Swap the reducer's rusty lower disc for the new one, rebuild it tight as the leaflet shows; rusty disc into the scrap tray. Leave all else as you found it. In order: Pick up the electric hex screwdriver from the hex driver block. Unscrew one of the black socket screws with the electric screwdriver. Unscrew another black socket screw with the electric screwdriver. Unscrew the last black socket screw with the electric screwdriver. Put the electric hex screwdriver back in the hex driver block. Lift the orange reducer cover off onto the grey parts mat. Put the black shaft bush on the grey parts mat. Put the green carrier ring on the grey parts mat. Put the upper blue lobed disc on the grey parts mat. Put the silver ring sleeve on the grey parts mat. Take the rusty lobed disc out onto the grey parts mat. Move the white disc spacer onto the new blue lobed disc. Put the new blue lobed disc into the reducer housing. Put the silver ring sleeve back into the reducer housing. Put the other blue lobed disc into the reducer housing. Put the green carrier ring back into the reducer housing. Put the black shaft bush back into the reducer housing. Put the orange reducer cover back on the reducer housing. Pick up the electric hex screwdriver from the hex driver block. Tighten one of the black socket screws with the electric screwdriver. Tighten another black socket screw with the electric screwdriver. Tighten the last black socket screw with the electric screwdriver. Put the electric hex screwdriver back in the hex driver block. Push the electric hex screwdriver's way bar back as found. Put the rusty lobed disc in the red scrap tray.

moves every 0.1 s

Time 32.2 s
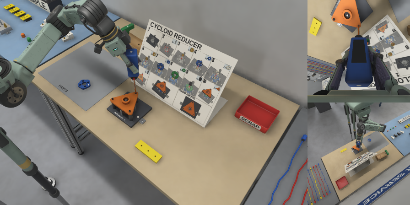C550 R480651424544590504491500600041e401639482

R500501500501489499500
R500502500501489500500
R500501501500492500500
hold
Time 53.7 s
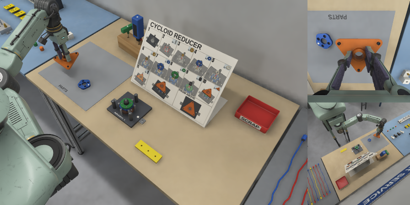C550 R393684478500600499424501565034e368647395

R498527504e495514499
R501513501
hold
hold
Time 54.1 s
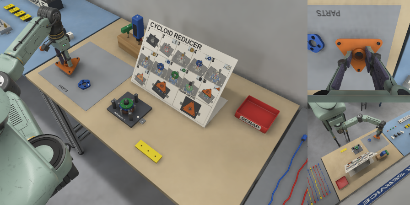C550 R391694480500600500424500565034e367651395

hold
hold
hold
R500499501
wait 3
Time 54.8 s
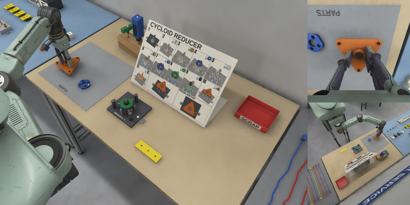C550 R391694480500600500424500565034e367651395

R500506500
R500513500
R500516500
R500513499
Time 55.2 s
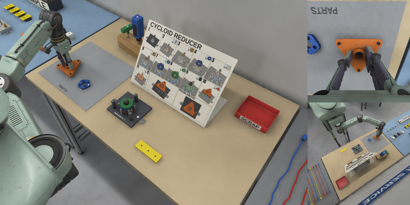C550 R391698480500600500424500565034e366653395

R500509499
R500504500
R500502500
R500501500500500500522
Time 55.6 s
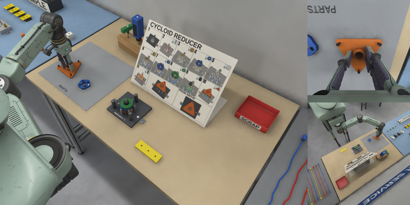C550 R391700480500600500424500565034e365655395

hold
R500501500
hold
hold
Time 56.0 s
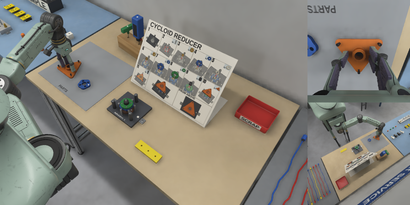C550 R391701480500600500424500565055e365655395

hold
hold
hold
R500492500
R500482500
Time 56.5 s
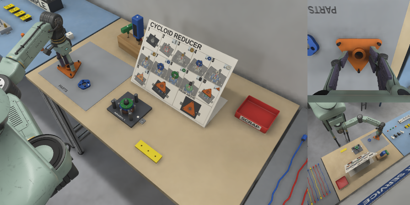C550 R391699480500600500424500565056e365654395

R503466497e505480499
R508455493500500500496e507474499
R519454484e503475494
R529464475500500500494e498481491
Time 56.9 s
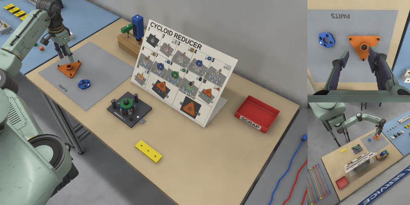C550 R397682476500600500424500565051e367646394

R537479468e493488489
R542490464499500500496e493493491
R544498462e493496492
R544500462499500499496e495497494
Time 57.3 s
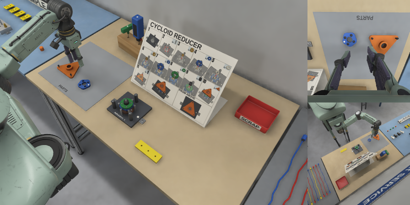C550 R413678461499600500424499565045e364642390

R545500461e498496496
R545501461499500499497e501496499
R544501462e504495501
R545501461499500499496e506494503
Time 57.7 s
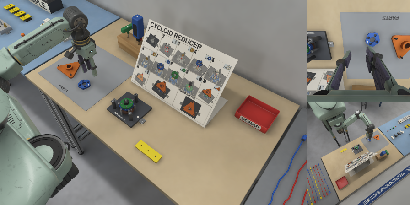C550 R432678445500600500424500565039e364639389

R545500461e509493505
R545500462e512491507
R545501462e516491509
R545501462e519490510
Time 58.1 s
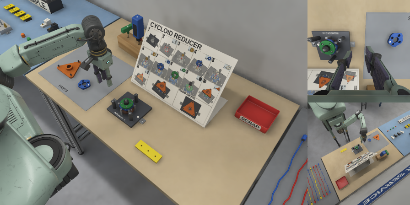C550 R450678429500600500424500565036e369636391

R545502462e521490511
R544504463e523490512
R537513467e521501515
R528521475500500500500e518517520
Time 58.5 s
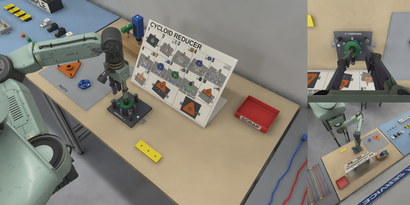C550 R466681415500600500424499565036e378632396

R517525486e510522517
R507523495e502517509
R500515500e498509503
Re498504501
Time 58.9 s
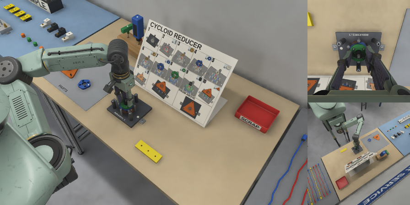C550 R469689413500600500424500565036e380639401

R500501500
hold
R500500500500500500464
hold
hold
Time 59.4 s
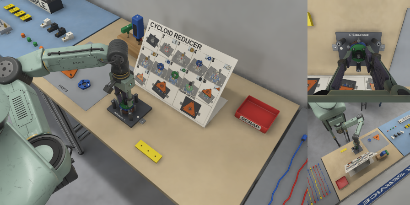C550 R469689413500600500424500565032e380639401

hold
hold
hold
hold
